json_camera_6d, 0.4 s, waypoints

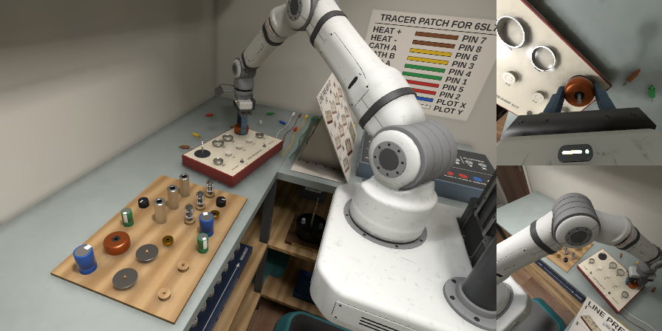R -27 -145 1137, -6 85 52, -24 -52 82, 55. Base. Camera 537, 6 -85 -52
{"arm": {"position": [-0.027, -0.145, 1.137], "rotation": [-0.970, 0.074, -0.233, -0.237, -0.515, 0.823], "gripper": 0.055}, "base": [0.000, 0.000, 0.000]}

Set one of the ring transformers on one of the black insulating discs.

{"arm": {"position": [-0.027, -0.144, 1.137], "rotation": [-0.969, 0.073, -0.235, -0.238, -0.515, 0.823], "gripper": 0.070}, "base": [0.000, 0.000, -0.001]}
